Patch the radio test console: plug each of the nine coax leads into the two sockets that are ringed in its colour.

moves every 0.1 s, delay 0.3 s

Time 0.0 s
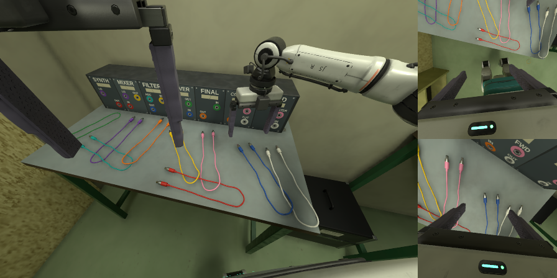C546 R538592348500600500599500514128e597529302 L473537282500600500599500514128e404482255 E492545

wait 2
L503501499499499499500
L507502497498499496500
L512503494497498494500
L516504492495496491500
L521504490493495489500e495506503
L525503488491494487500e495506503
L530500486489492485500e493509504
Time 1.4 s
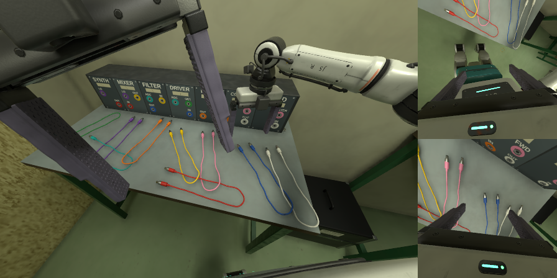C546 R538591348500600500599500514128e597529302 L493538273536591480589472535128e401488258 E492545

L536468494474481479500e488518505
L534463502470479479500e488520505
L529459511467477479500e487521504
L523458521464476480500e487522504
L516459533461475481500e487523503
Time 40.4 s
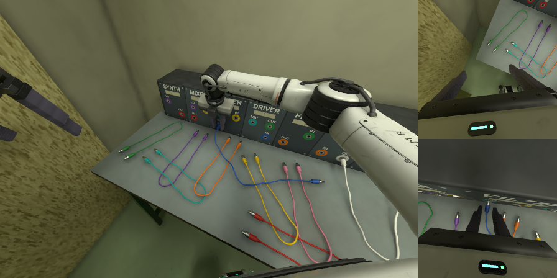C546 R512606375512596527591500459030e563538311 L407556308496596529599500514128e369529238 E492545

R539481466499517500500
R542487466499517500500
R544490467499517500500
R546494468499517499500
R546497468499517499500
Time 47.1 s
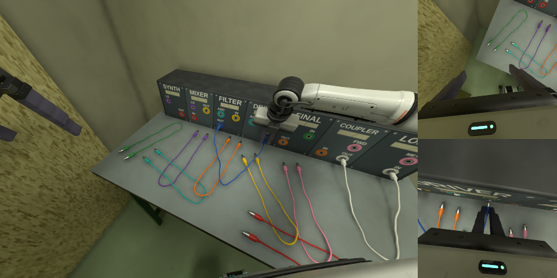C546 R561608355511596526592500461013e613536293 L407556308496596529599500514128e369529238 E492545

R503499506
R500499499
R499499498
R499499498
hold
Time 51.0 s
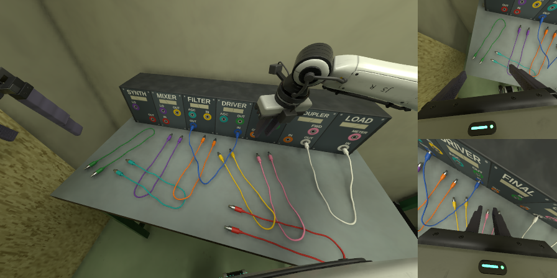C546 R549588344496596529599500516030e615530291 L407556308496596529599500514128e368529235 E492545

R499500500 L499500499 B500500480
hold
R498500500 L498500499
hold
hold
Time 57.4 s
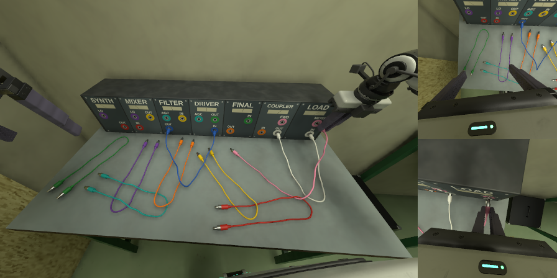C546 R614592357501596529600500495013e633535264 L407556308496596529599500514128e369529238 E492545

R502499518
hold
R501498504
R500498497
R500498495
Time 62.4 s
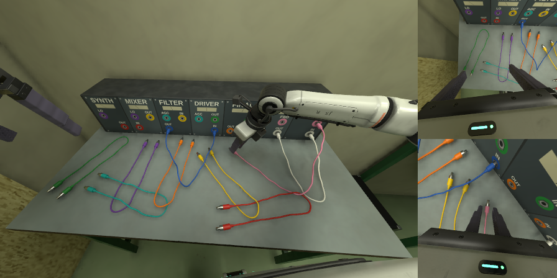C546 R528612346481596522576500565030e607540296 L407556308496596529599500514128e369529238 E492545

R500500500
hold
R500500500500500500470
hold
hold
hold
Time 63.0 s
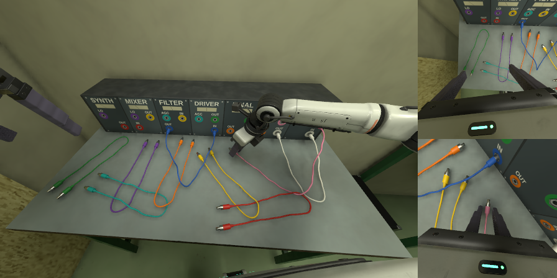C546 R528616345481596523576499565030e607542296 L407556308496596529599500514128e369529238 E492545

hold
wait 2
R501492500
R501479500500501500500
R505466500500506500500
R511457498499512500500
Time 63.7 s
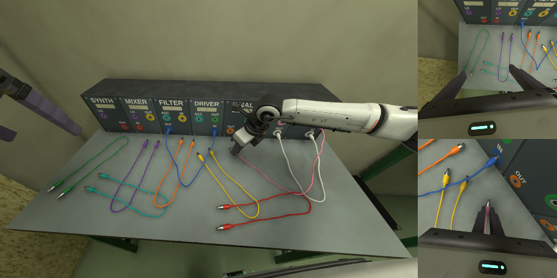C546 R528616345481596522576499565013e607542296 L407556308496596529599500514128e369529238 E492545

R520455496499516500500
R530459494500517500500
R539470492500517500500
R546482490499517500500e525492474
R551493491499517500500e527496469
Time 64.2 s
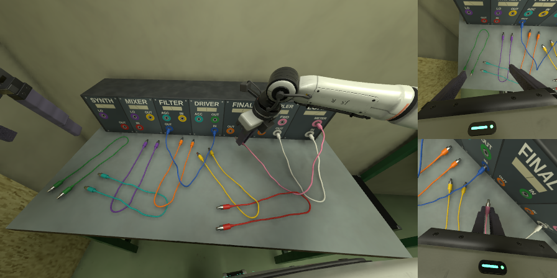C546 R534597345485596525585500552013e611535294 L407556308496596529599500514128e369529238 E492545

R553500493500517500500
R552504501500517499500
R550506511499517499500
R539507521499515499500
R525507527500513499500
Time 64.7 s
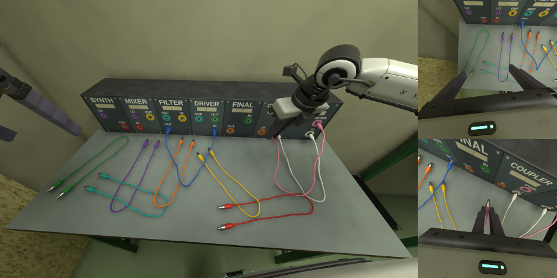C546 R559588340493595529598501521013e625532278 L407556308496596529599500514128e369529238 E492545

R513506526501509499500
R506504521501504500500
R502502513
hold
hold
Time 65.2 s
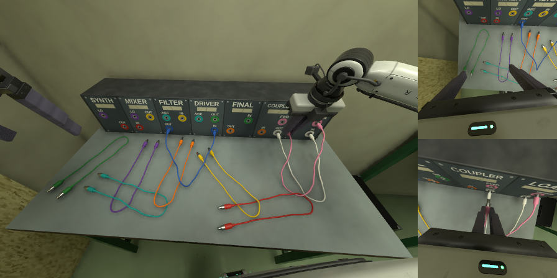C546 R578592351502596529600500495013e627534276 L407556308496596529599500514128e369529238 E492545

hold
hold
hold
R500499508
R501499516
R501499518
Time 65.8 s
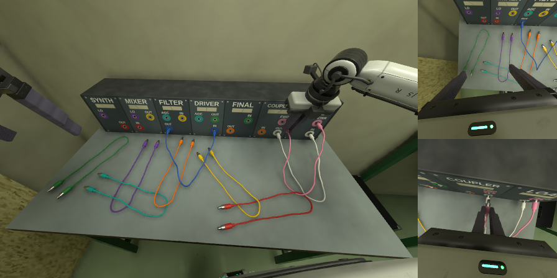C546 R578592355501596529600500495013e626534278 L407556308496596529599500514128e369529238 E492545

R501500517
R501499517
R502499520
R502499519
hold
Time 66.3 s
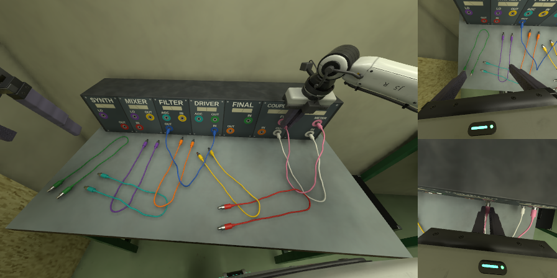C546 R578592361501596528600500495013e622534282 L407556308496596529599500514128e369529238 E492545

R501498505
R501498497
R500498495
hold
hold
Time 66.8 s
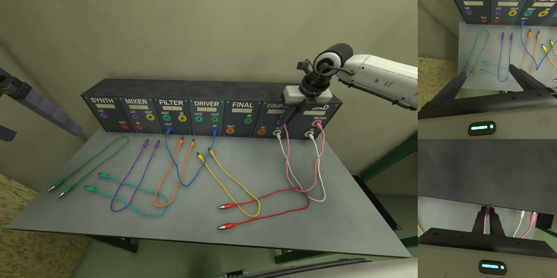C546 R578593364501596527600500495013e620534285 L407556308496596529599500514128e369529238 E492545

R500499499500500500500
hold
hold
hold
R500500500500500500500
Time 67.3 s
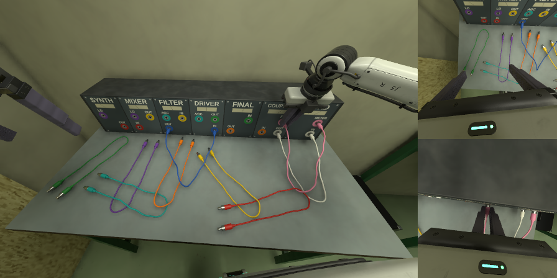C546 R578592363502595530600500495013e622534282 L407556308496596529599500514128e369529238 E492545

hold
hold
hold
R500500500500500500517
hold
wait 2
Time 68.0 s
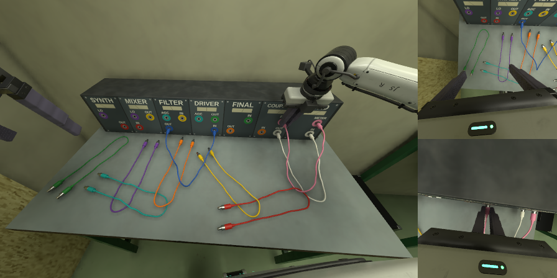C546 R578593363502595530600500495013e622534283 L407556308496596529599500514128e369529238 E492545

hold
R499495491499500500500
R498489478
R493483468
R486481461499501500500
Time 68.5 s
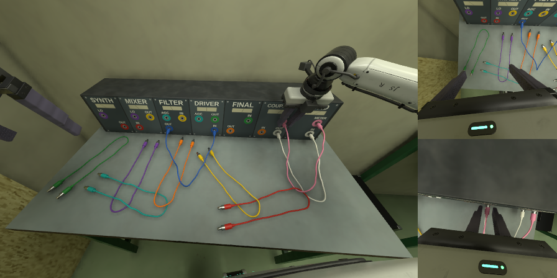C546 R578592362502595530600500495030e622534282 L407556308496596529599500514128e369529238 E492545

R475482462
R464486469499501500500
R455492478499502500500
R450497488e477491528
R448501496500501500500e470490532
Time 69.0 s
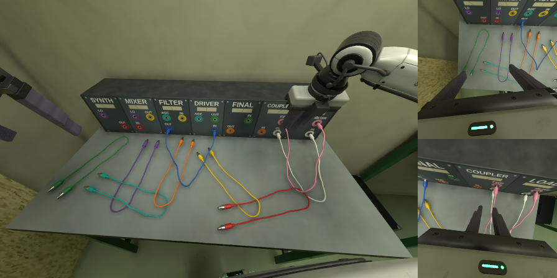C546 R570583345502595530600500494030e626532277 L407556308496596529599500514128e369529238 E492545

R447502501500501500500
R448502503
R448501505500501501500
R448501506500501501500
R448501508500501501500
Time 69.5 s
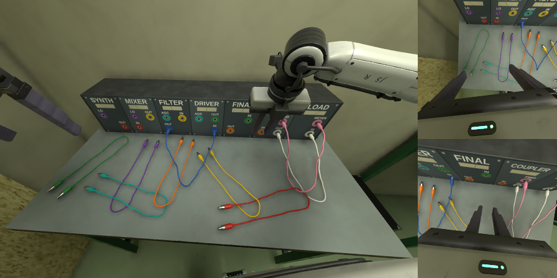C546 R542582340503596529600499491030e612528292 L407556308496596529599500514128e369529238 E492545

R449501509500501501500
R449500510500501501500
R449503511501501500500
R450507513501501500500
R453515514501501501500
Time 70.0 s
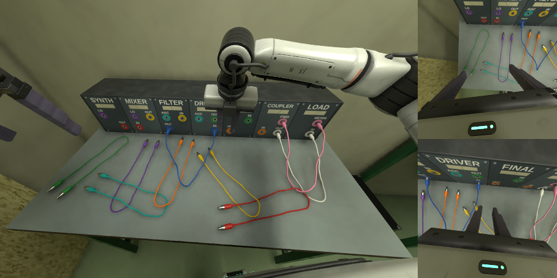C546 R513583344504596528599500488030e586526306 L407556308496596529599500514128e369529238 E492545

R458524515501501501500
R467533515
R476541515501501501500
R486541513
R495535510
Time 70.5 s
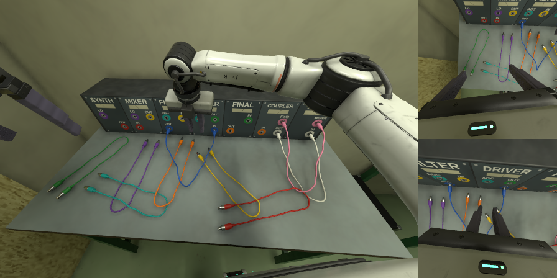C546 R486593352505596528599499486030e555530310 L407556308496596529599500514128e369529238 E492545

R499528507
R500524503500500500500
R501520501
R501516500
R501510500
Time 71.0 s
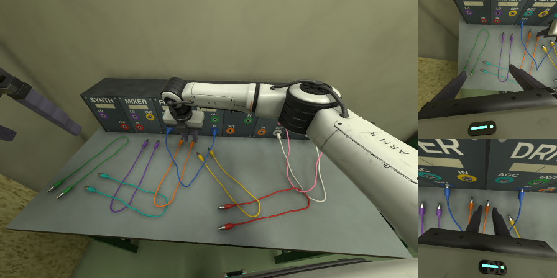C546 R482610356505596529599500485030e549539310 L407556308496596529599500514128e369529238 E492545

hold
hold
R500500500500500500470
hold
hold
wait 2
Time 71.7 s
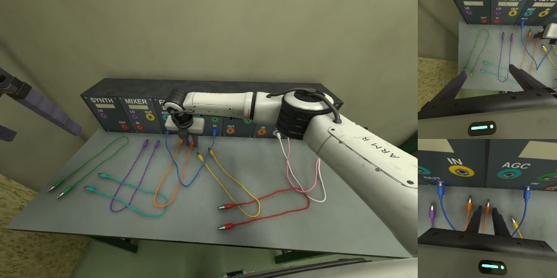C546 R482616356505596529599500485030e548542310 L407556308496596529599500514128e369529238 E492545

hold
hold
R500492500
R500481500
R502468500500496500500
R504457498500490500500
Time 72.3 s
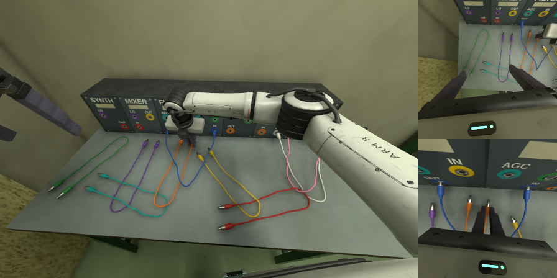C546 R482616356505596529599500485013e548542310 L407556308496596529599500514128e369529238 E492545

R509453497500486500500
R515454495500485500500
R522459493500486500500
R530467490499487500500
R532478490499488499500
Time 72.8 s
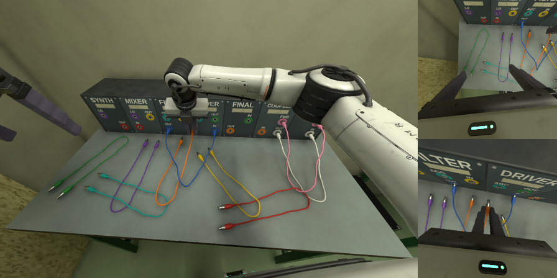C546 R486592355499595530600500504013e558530311 L407556308496596529599500514128e369529238 E492545

R529489491499490499500
R520497493499494500500
R508500497500497500500
hold
hold
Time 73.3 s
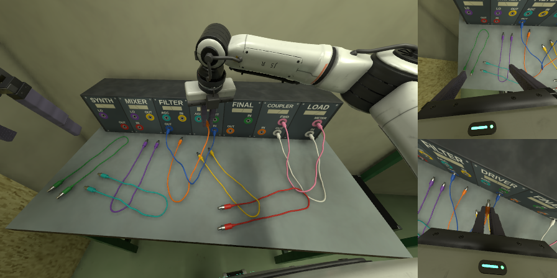C546 R500582351493596529597500523013e575526309 L407556308496596529599500514128e369529238 E492545

R500500500
hold
B500500495
B500500481
R501500500 B500500463
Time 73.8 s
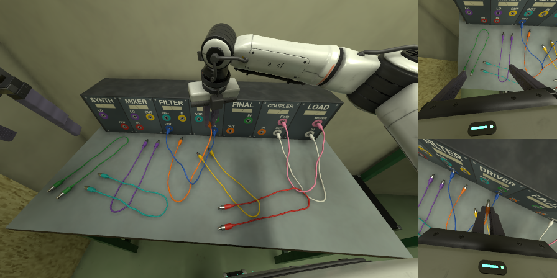C546 R501582350493596529597500525013e577526309 L407556308496596529599500514128e369529238 E492545

R502500501 L502500501 B500500449
R502500501 B500500440
R501500500 B500500439
B500500444
B500500454
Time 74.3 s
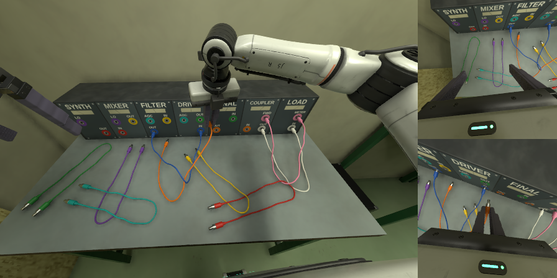C546 R502582350493595529597500525013e575526310 L407556308496596529599500514128e368529235 E492545

B500500470
R499500500 B500500488
R498500500 L498500499
R498500499
hold
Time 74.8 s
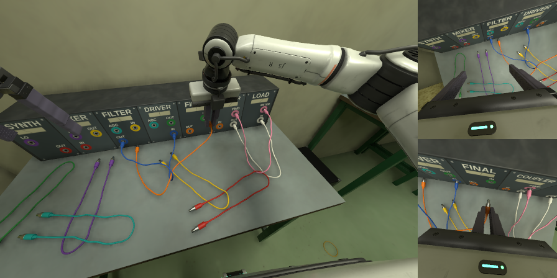C546 R502582350492595529597500525013e577526309 L407556308496596529599500514128e368529238 E492545

hold
hold
hold
R510507502
R521515505
R528523510
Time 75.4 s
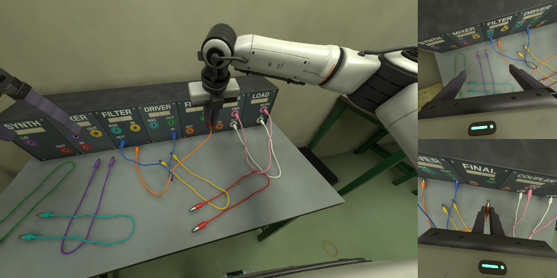C546 R501582350493596529597500525013e577526309 L407556308496596529599500514128e369529238 E492545

R529528515
R524533519
R517535521500501499500
R510530520
R504524518
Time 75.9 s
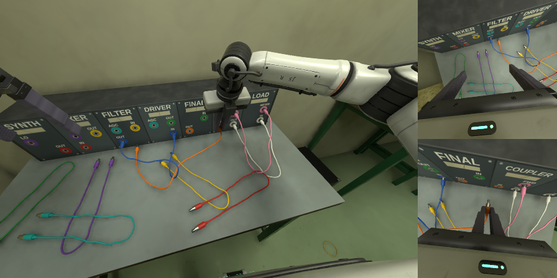C546 R512591354492596529597500525013e586531307 L407556308496596529599500514128e368529238 E492545

R500517514
R498512509
R499506505
hold
hold
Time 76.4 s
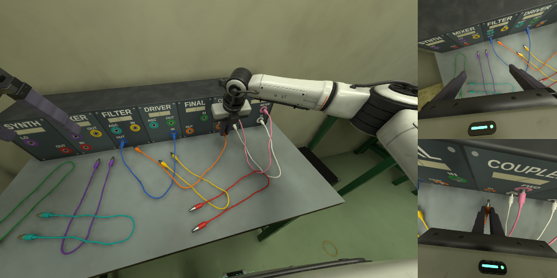C546 R517606364494596528597499524013e586539307 L407556308496596529599500514128e369529238 E492545

hold
hold
R498499508500500501500
R496498516499500501500
R495499517
R495499516
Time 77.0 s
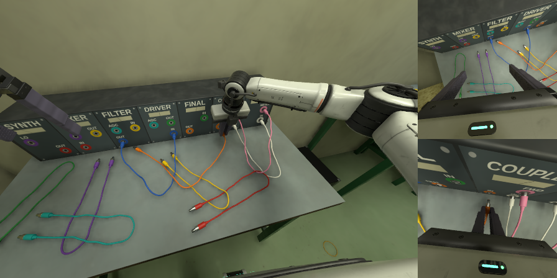C546 R517608366493596529597499524013e584540308 L407556308496596529599500514128e369529238 E492545

R496499517
R496499520
R496499518
R497498514
R500498504
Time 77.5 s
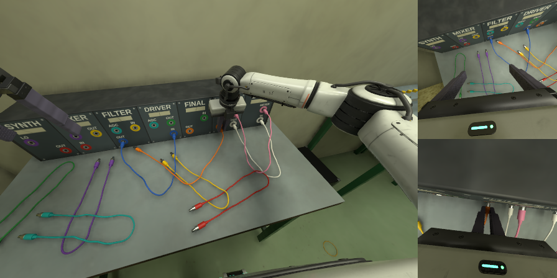C546 R515608373493597525597500524013e578540310 L407556308496596529599500514128e368529238 E492545

R501498497
R501498496
R501498496
hold
hold
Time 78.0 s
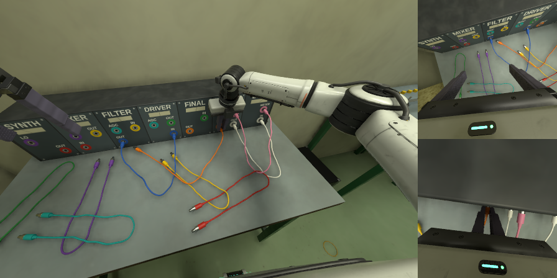C546 R515608374493596527597500524013e578540309 L407556308496596529599500514128e369529238 E492545

R500499499500500500500
hold
hold
hold
R500500500
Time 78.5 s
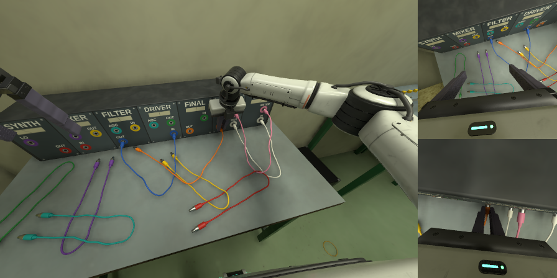C546 R514608374493596528597500524013e579540309 L407556308496596529599500514128e369529238 E492545

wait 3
R500500500500500500517 L500500500500500500460
L500500500500500500460
L500500500500500500460
L500500500500500500460
L500500500500500500460
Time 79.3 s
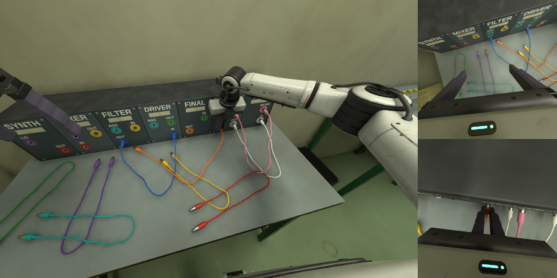C546 R514608374493596528597500524013e579540309 L407556308496596529599500514128e369529238 E492545

L500500500500500500460
L500500500500500500460
L500500500500500500462
hold
hold
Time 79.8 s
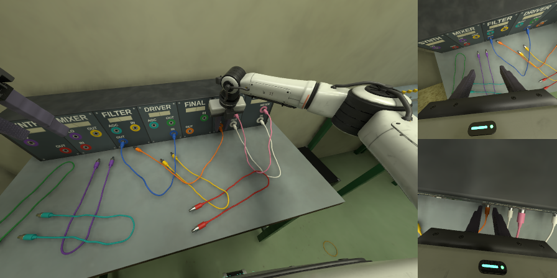C546 R514608374493596528597500524030e579540309 L407556308496596529599500514063e369529238 E492545

R501497499 L501502502500499500500
R502486494 L505509511500496500500
R505473490 L510517521500493500500
R510463487500501500500 L513524529501491500500
R515459484499502500500 L515528532501489500500
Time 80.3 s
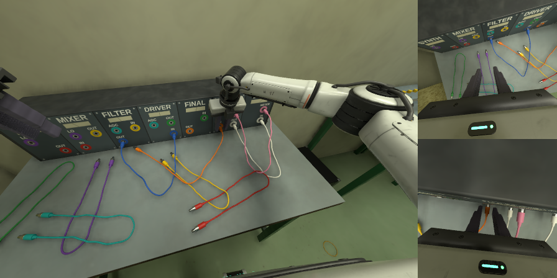C546 R515607374493596528597500524030e579540309 L407557309496596529599500515035e369529238 E492545

R521460480499502500500 L516530533501488500500
R526464478 L516532533501488501500
R531469477500502500500 L515533532501488501500
R534473475 L514533531502488500500
R537477474499502499500 L513534529502489500500e516509522
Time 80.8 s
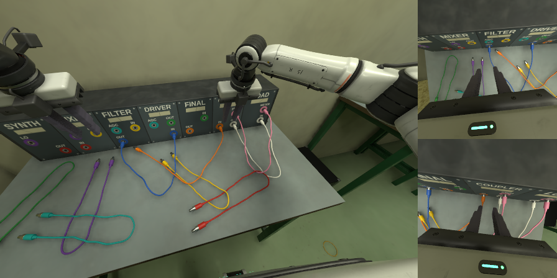C546 R523586365493596529598501522030e589531306 L415571326490596528594500534035e374532252 E492545

R539480474 L513536527501489500500
R541484474499502500500 L511538524501488501500
R542487473499502500500 L510538520502489501500
R542490473 L507533514502491500500
R542492473499501499500 L504527509501493500500
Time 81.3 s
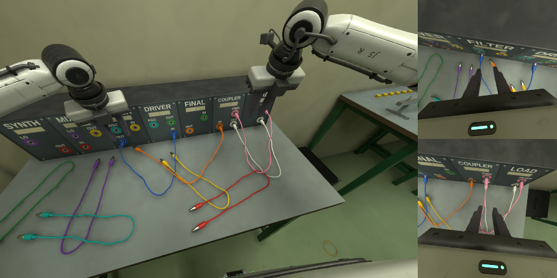C546 R543572351494595529598500519030e607526295 L422591342483595525584500555035e384537267 E492545

R541494474499502499500 L501521505501495500500
R539495477 L501515502
R532496481499501500500 L500507500500499500500
R523498486 L500502500
R511500493499501499500
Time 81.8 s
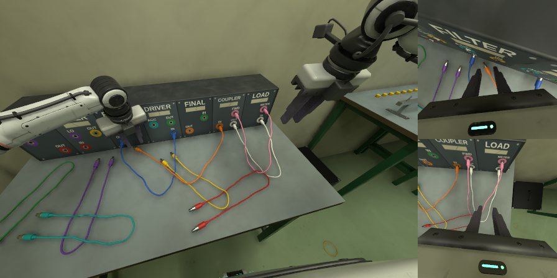C546 R566567336495595530599500516030e625528277 L425606348479595524575500566035e391544274 E492545

hold
R500500500
R500500500500500500500
hold
L500502500
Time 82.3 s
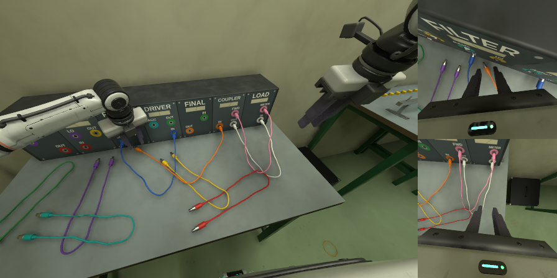C546 R574566331496596529599500514030e631530268 L425607348478595524575500566035e391545274 E492545

L500512500500501500500
L500521499501502500500
L500520499e499505498
L500514500500500500500
L501507500
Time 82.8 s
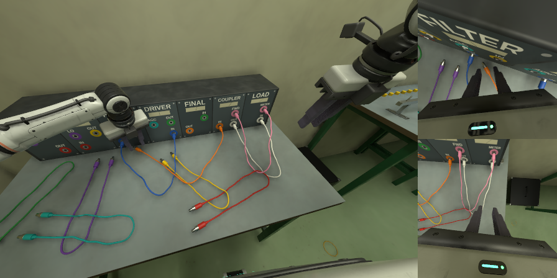C546 R574566331496596529599500514030e631530268 L425611348479595524575500566035e391546274 E492545

hold
L500500500
hold
L499500500500500500464
hold
L500500500
hold
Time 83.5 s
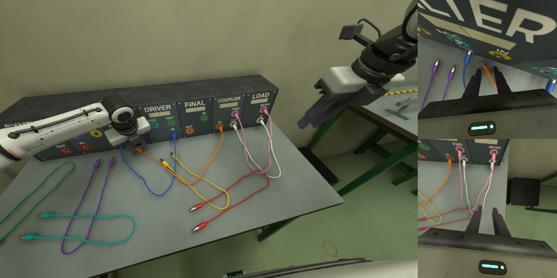C546 R574567331496596529599500514030e631530268 L425617348479595525576500565035e391549273 E492545

hold
hold
L500497500
L501486500
L503472500500502500500
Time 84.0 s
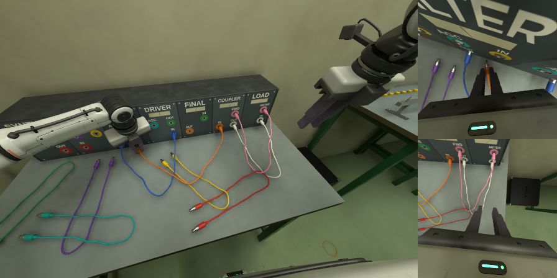C546 R574567331496596529599500514030e631530268 L425617348479595525576500565013e391549273 E492545

L510461499500505500500
L518456498499507500500
L529460496499509500500
L539468494499509499500e514483513
Re501498498 L546480493499509499500
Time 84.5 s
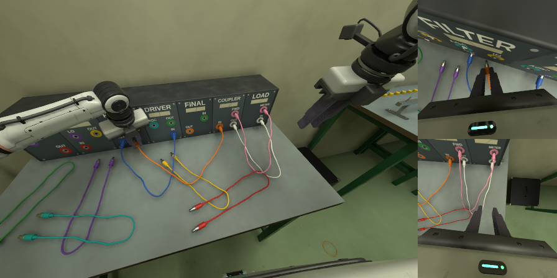C546 R574567331496596529599500514030e631530268 L427606347480594526578500562013e391545274 E492545

L550491493499509500500
L552500493499509500500
L553506493499509499500
L552511497500509499500
L550515503500509499500
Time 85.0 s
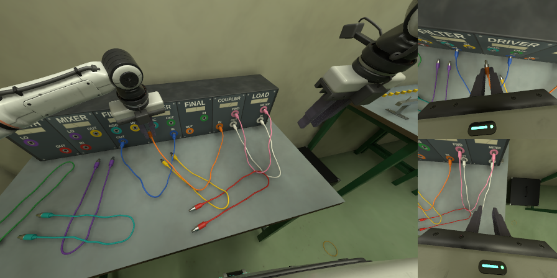C546 R574567332496596529599500514030e631529268 L449591344485595527588500548013e400537281 E492545

L544521512499509499500
L536525520499509499500
L521524525500508499500
R500500500 L508521525501506500500
L500516520e509503502
